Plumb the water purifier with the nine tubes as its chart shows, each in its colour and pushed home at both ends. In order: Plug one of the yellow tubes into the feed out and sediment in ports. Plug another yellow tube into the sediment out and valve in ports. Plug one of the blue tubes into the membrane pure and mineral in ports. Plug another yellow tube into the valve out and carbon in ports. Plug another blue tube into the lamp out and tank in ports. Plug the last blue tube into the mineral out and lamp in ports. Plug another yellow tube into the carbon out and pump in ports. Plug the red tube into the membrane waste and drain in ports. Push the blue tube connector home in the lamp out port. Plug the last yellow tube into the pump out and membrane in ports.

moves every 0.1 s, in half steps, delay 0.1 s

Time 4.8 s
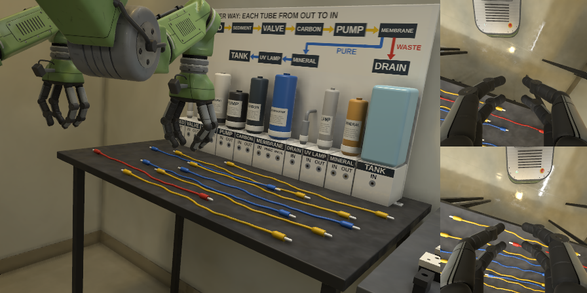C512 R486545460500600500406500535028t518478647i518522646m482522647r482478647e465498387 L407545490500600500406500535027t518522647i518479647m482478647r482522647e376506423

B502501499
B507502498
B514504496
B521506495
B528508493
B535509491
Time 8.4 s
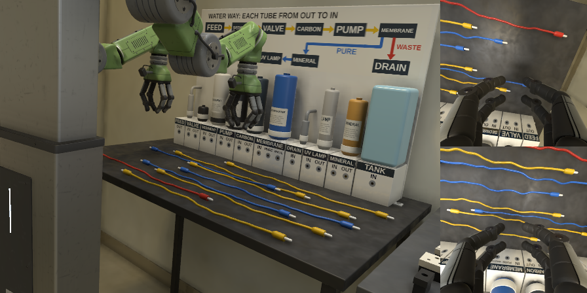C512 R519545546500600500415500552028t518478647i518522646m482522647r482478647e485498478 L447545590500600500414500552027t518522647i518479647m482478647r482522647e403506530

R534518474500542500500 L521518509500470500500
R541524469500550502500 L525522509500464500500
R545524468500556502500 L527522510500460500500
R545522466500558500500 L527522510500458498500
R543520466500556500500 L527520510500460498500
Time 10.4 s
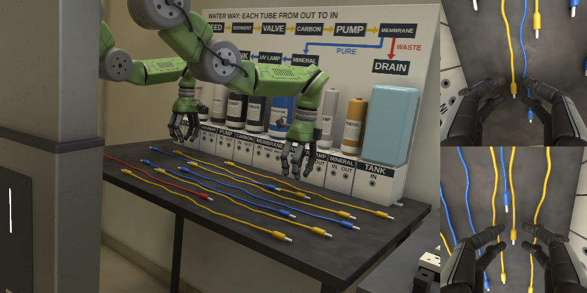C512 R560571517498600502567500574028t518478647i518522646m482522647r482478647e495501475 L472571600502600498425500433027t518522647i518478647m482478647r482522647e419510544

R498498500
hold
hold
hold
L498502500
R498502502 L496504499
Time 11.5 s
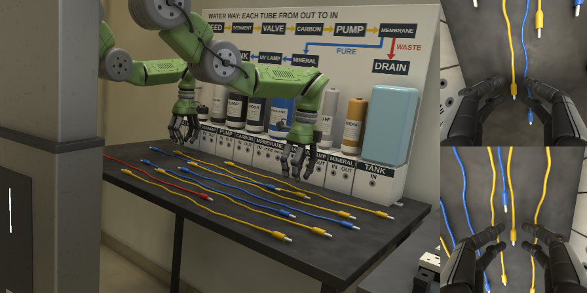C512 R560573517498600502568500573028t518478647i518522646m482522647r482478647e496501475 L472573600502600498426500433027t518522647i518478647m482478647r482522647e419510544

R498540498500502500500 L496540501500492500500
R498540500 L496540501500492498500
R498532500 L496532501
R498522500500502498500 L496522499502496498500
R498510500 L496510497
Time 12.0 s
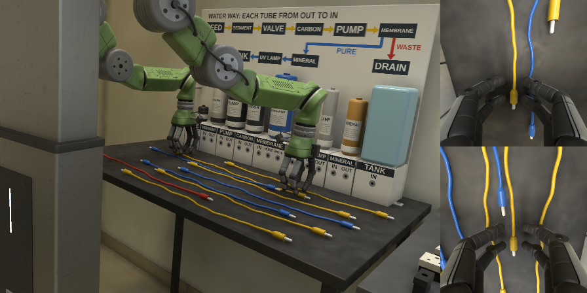C512 R560582517498600502569500572028t518478647i518522646m482522647r482478647e497503476 L472582601502600498430501428027t518522647i518478647m482478647r482522647e419510545

L496504497
L498500500500500500500
hold
hold
R498506498t500503500i500498500m500497500r500503500 L500504498t500497500i500503500m500503500r500497500
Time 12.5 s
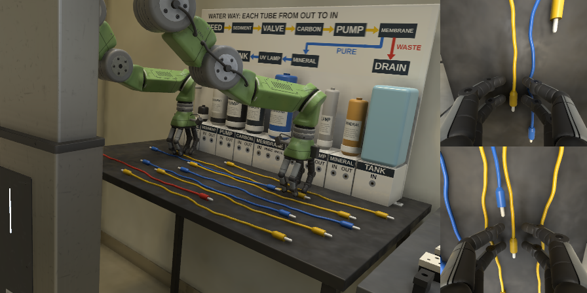C512 R560583517498600502569500572028t518478647i518522646m482522647r482478647e497504476 L471584601502600499431501428027t518522647i518478647m482478647r482522647e419510545

R499514496502498500500t500505500i500495500m500495500r500505500 L501508496498500500500t500495500i500505500m500505500r500495500
R499514496t500505500m500495500r500505500 L501510496t500495500i500505500m500505500r500495500
R498510498500500500500t500505500i500495500m500495500r500505500 L500508498t500495500i500505500m500505500r500495500
Rt500505500i500495500m500495500r500505500 Lt500495500i500505500m500505500r500495500
Rt500505500i500495500m500495500 Lt500495500i500505500m500505500
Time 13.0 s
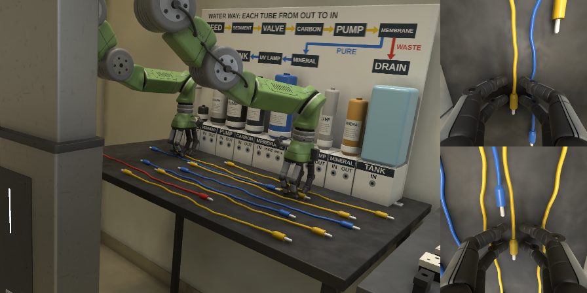C512 R560585517499600502569499572017t518484647i518517646m482517647r482483646e497504476 L472585601503600498431500428016t518516647i518484647m482483646r482517646e420509545

Rt500505500i500495500m500495500r500504500 Lt500495500i500505500m500505500r500496500
Rt500505500i500495500m500495500r500504500 Lt500495500i500505500m500502500r500501500
Rt500505500i500495500m500501500r500499500 Lt500495500i500505500m500499500
Rt500505500i500495500m500501500 Lt500495500i500505500m500499500
Rt500506499i500494499 Lt500494499i500506499
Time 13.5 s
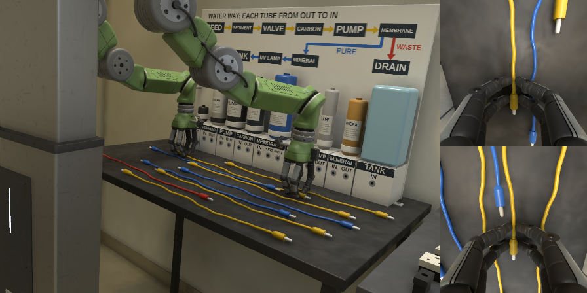C512 R560585517499600502569499572003t518491647i518510647m482514646r482485646e497504476 L472585601502600498431501428003t518509647i518490647m482486646r482515646e420509545

Rt500506499i500493499 Lt500493499i500507499
Rt500507497i500491496m500493498r500507498 Lt500497499i500504499m500501500
Rt500516491i500477488m500479490r500521491 Lt500488494i500517492m500514494r500486495
Rt500525485i500466478m500468482r500531483 Lt500478488i500530483m500527487r500473488
Rt500527484i500463476m500467480r500533481 Lt500472483i500538475m500534480r500466481
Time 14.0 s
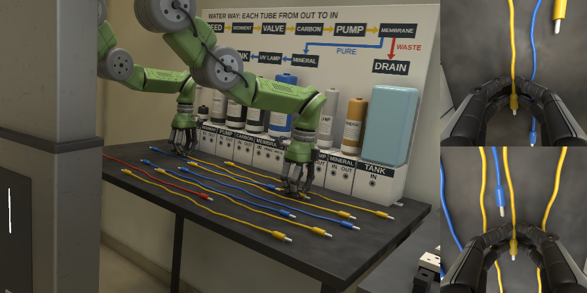C512 R560585517498600503569499572002t518492647i518510647m482512646r482487646e497504476 L472585601503600498431501428002t518508648i518490648m482487646r482514646e420509546

R496508497 Lr500468481
R494504499 L496502497500502502500
R490482503500496502500r500531482e492504497 L494480497500506502500
R483452510500492502500 L492450499500508502500m500532481
R477416517500488500500 L492418501500512500500
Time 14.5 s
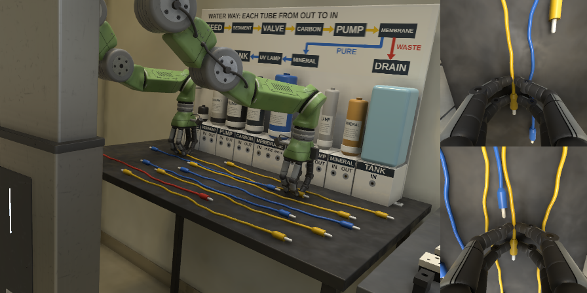C512 R559583518497600503568500574001t518493647i518510647m482512646r482488645e497505476 L472583601502600498429500430001t518507647i518490648m482489646r482513645e419510545

R467398520500486500500 L488400500500516500500
R458396525500480500500 L486392502498524500500
R451404534500474502500 L483398504498532502500
R439422546500468502500 L483418506498540502500
R427440559499462504500 L479442507496546501500
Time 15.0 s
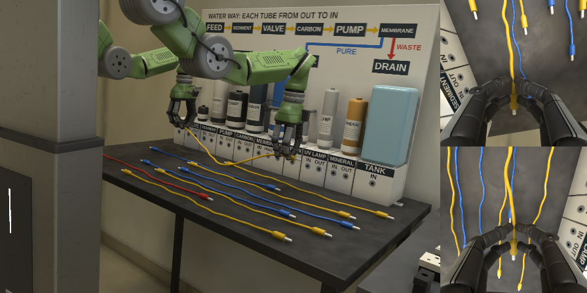C512 R549558525498600502553499585001t518493647i518510647m482512646r482488645e491499475 L469557602502600497416500446001t518507647i518490648m482489646r482513645e418508545

R418456566499456504500 L479460509496550501500
R414466567499452504500 L477472509498550500500
R408478568499452504500 L475480507498550500500
R406484568501452504500 L475486507498550502500
R408488568502452502500 L477492507498550502500
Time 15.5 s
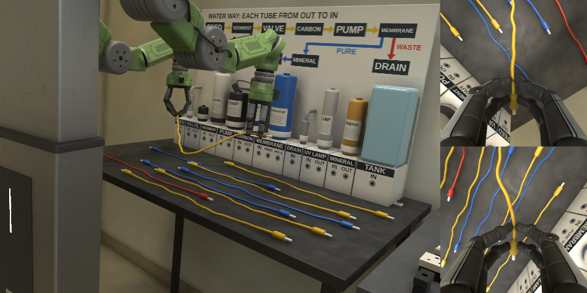C512 R527549542495600500515501599001t519493647i518510647m482512646r482488645e487494478 L463549604500600494401499488001t518507647i518490648m482489646r482513645e417504547

R410492568502452502500 L477494507498550500500
R410496570501452504500e496502544 L477496505498550500500
R410496570501450504500e493502550 L477496507498550500500
R410496570501450504500e491498553 L477496507498550500500
R410496568501452504500 L477496507498550500500
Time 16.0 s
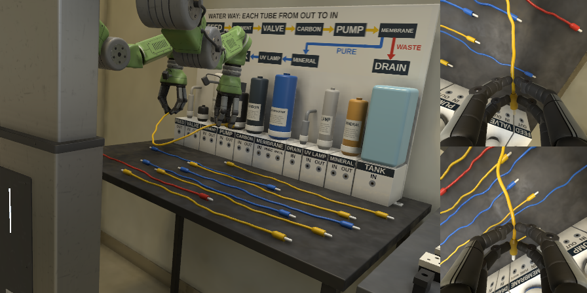C512 R504547561494600498471501596001t519493647i518510647m482512646r482488645e485493487 L457547606498600493406500533001t518507647i518490648m482489646r482513645e416502548

R410494568502452502500 L477496505498550502500
R412494567502454502500 L477496505498548502500
R421496558502460502500 L481496505498542500500
R435496546502466502500 L483496504498536500500
R455496532502476502500 L488496500500526500500
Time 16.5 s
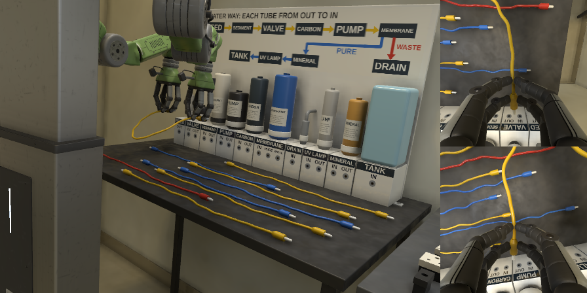C512 R481547578494600495435500576001t519493647i518510647m482512646r482488645e481490503 L452547608495600493428501569001t518507647i518490648m482489646r482513645e414499548

R471496522502484502500 L492496499500518500500
R485498510502492502500
hold
hold
hold
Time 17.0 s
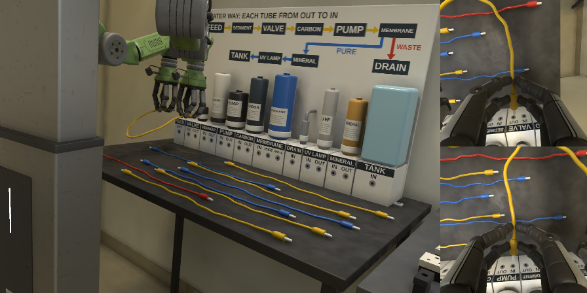C512 R475546583493600495427499569001t519493647i518510647m482512646r482488645e478489508 L450546609494600493436501577001t518507647i518490648m482489646r482513645e414499548

hold
hold
R503500496 L501498496
R503500494
hold
hold
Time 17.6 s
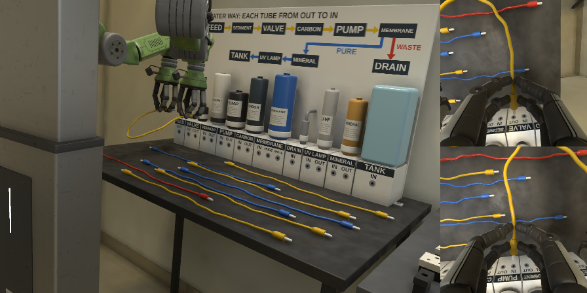C512 R476547582493600495427498569001t519493647i518510647m482512646r482488645e478489508 L450546609494600493436501577001t518507647i518490648m482489646r482513645e414499548

hold
B503501502
B513503508
B525505516
B535508523
B538509525
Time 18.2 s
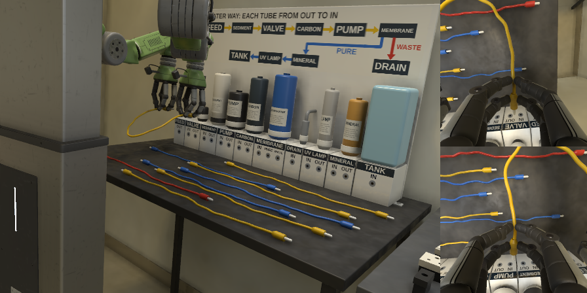C512 R475546586493600496426498567001t519493647i518510647m482512646r482488645e479489514 L448546612494600494434501575001t518507647i518490648m482489646r482513645e414499553

B534508522
B525505516
B512503508
hold
hold
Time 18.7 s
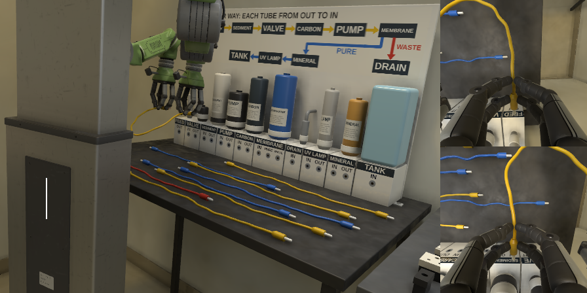C512 R472548608493600493422499562001t519493647i518510647m482512646r482488645e481489532 L444548632495600492429502571001t518507647i518490648m482489646r482513645e412499566

hold
hold
hold
hold
R500500502
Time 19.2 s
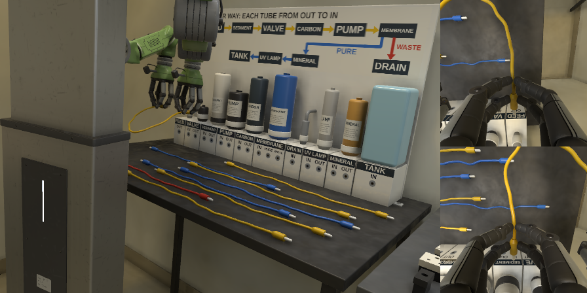C512 R472546605493600494422498562001t519493647i518510647m482512646r482488645e481489532 L444546629495600493429501571001t518507647i518490648m482489646r482513645e413499566

hold
hold
hold
hold
L502500502
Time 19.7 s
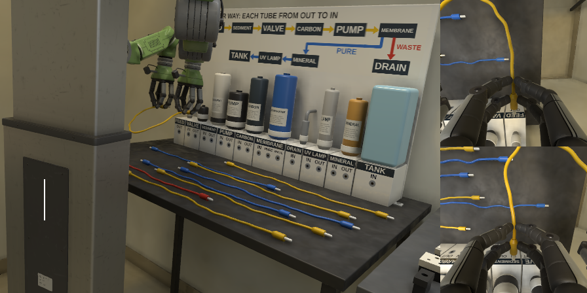C512 R471546605493600494422498562001t519493647i518510647m482512646r482488645e481489532 L443546629495600493429501571001t518507647i518490648m482489646r482513645e412499566

hold
hold
hold
hold
R502512500502500498500 L504512499502500498500
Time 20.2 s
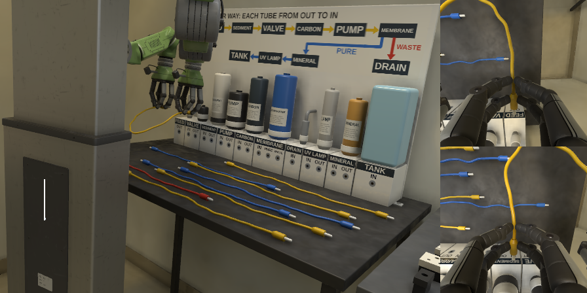C512 R472547606493600494422498562001t519493647i518510647m482512646r482488645e481489532 L444547630495600493429501571001t518507647i518491648m482489646r482513645e413499566

R507532507505500495500 L507532505505498495500
R510554514509500493500 L513554512507498493500
R514568516511500491500 L514568516509498491500
R514572518511500491500 L514574516511498491500
R514570516509500493500 L514572514509498491500
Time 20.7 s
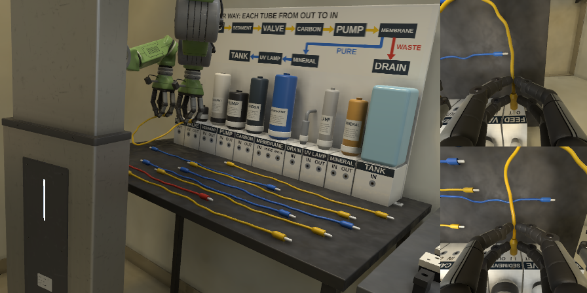C512 R474557609498600499422499562001t519493647i518510647m482512646r482488645e481494532 L446557632499600497429501570001t518507647i518491648m482489646r482513645e412504566

R513562512507500495500 L513562512507498493500
R511550510 L511552510
R507536507504500499500 L507538505
R505524505 L506524503502500498500
R504512501 L502512500
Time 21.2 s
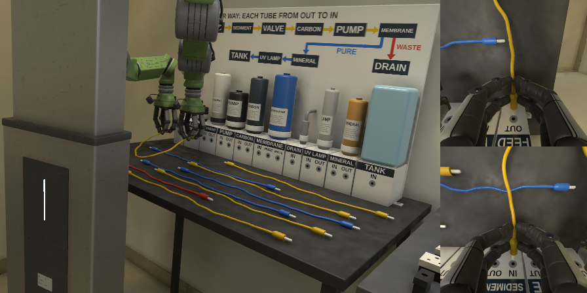C512 R477572613502600504422499562001t519493647i518510647m482512646r482488645e481498534 L449573636503600501428501569001t518507647i518491648m482489646r482513645e412507566

R500502498
L500498498
hold
hold
hold
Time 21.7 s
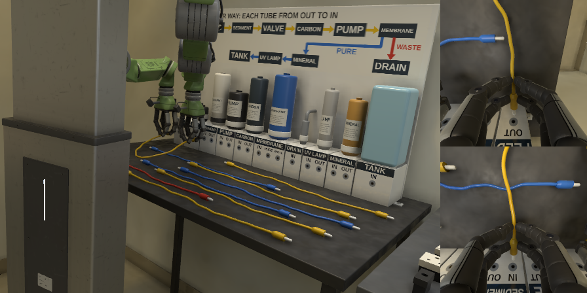C512 R477574613502600504422499562002t519493647i518510647m482512646r482488645e481498534 L450574637504600502428501569001t518507647i518491648m482489646r482513645e412508566

hold
R500498500
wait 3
R506500503t500535475i500452461m500456467r500543468 L506498501t500464474i500548460m500544467r500456468
R513502508t500540469i500447451m500451458r500548459 L511498506500502500500t500459468i500553450m500549458r500451459
R516500512t500540468i500447449m500450456r500549458 L514498512t500459467i500553449m500549457r500451458
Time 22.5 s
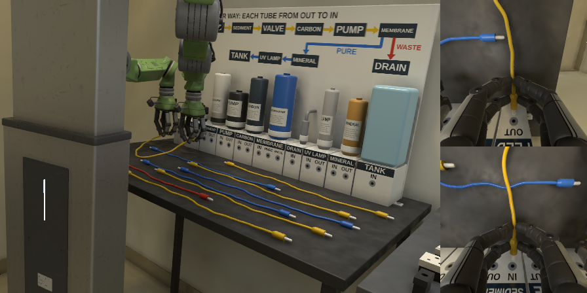C512 R478574614502600504422499562001t519493647i518510647m482512645r482488645e481498535 L450574637504600502428501569000t518507647i518491647m482489645r482512645e413507566

R514500514 L516498514i500553448m500549456r500451457
R512498514 L514496514
R513498512 L513496512
R513496510 L513496510
R513494512 L513494512
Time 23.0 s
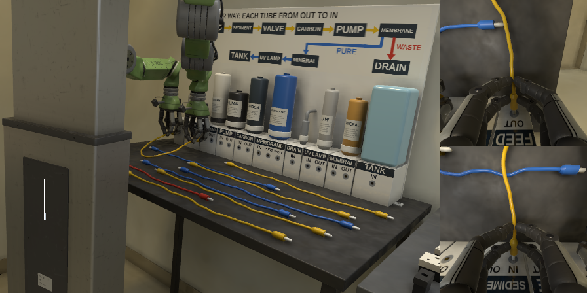C512 R481574618502600504422499562000t519494646i518510647m482511645r482489645e482496539 L454574641504600502428501570000t518506647i518491647m482489645r482512645e416505571

R514494516 L514492516
R517492521 L518490519
R519494521 L521492521
R523492525 L523490525
R526492530 L526490530r500451458
